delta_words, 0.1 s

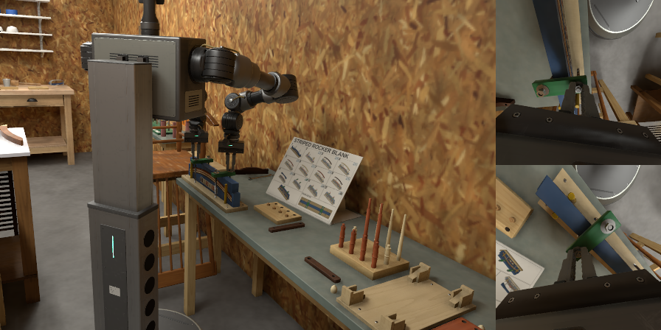R -51 517 1790, 0 100 0, -100 0 3, 12. L -223 516 1956, 0 100 0, -98 0 -17, 12. Base. Camera 667, 1 27 96, 100 -5 0

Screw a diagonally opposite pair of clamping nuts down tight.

R right 0 tipaway 0 open 15 L near 1 tipaway 0 open 15 B500500500
